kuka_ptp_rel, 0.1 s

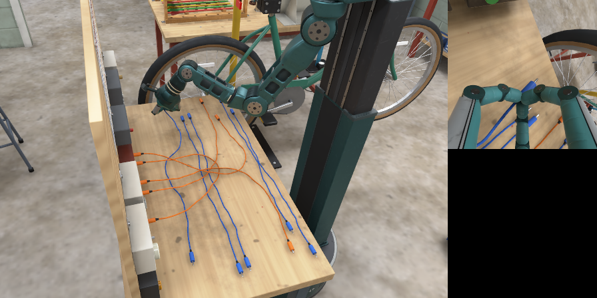R joints 35 21 95 13 -80 105, 488 -335 74, 6 -56 -82, -87 -43 23, 2, tips 0 -10 136, 6 3 133, -9 5 136. Torso joints 726. Base. Camera 796 858 938, -33 -67 -66, -91 41 5

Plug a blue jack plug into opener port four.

PTP_REL {A1 -1.04, A2 -1.19, A3 2.62, A4 1.60, A5 -1.30, A6 -2.07}
GRIP(0.0)
SET_thumb({thumb_x 0.0, thumb_y 1.0, thumb_z -0.9})
SET_index({index_x -1.1, index_y -0.5, index_z -0.9})
SET_middle({middle_x 1.5, middle_y -0.5, middle_z -1.4})
